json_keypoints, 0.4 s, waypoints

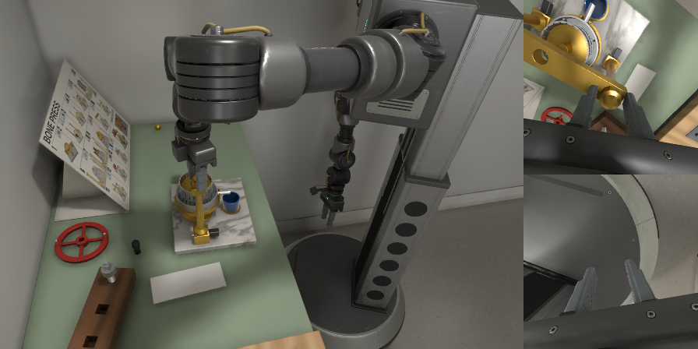R 83 -173 397, 3 23 -97, 47 -86 -19, 40. L 444 330 983, 0 0 -100, -66 75 0, 36. Base. Camera 219 936 1572, 10 -74 -66, -98 -18 6
{"right": {"points": [79.2, -200.9, 513.9, 68.7, -147.1, 403.0, 97.0, -198.5, 391.5]}, "left": {"points": [443.5, 330.1, 1103.4, 425.0, 351.1, 983.4, 462.2, 309.1, 983.4]}, "base": [0.0, 0.0, 0.000]}

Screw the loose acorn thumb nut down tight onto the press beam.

{"right": {"points": [79.1, -200.8, 513.9, 68.6, -146.9, 403.1, 96.8, -198.3, 391.5]}, "left": {"points": [443.7, 329.9, 1103.2, 415.7, 329.1, 983.2, 471.8, 330.5, 983.3]}}
